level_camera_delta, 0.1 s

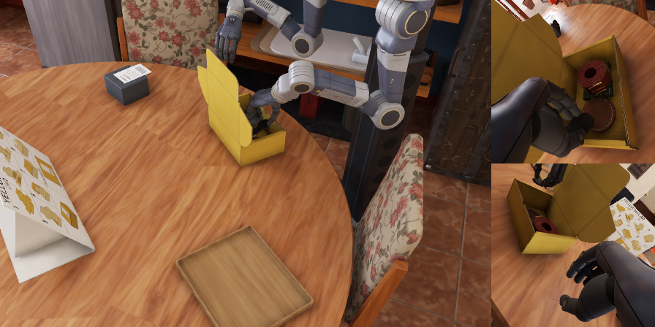R -31 901 1524, -6 97 -25, -23 -25 -94, 26, tips 15 26 124, 21 67 125, 4 67 125, -13 68 122, -27 70 110. L 77 904 1169, -1 100 1, 81 1 -59, 21, tips 15 -29 124, 21 -64 125, 4 -67 125, -12 -63 121, -28 -63 109. Base. Camera 1038, 1 68 73, 100 -2 0

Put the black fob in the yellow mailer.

R500500500500500500501t500500500i500500500m500500500r500500500l500499500 L488515526500494500486t500494498i500503499m500503499r500500500 B500500500
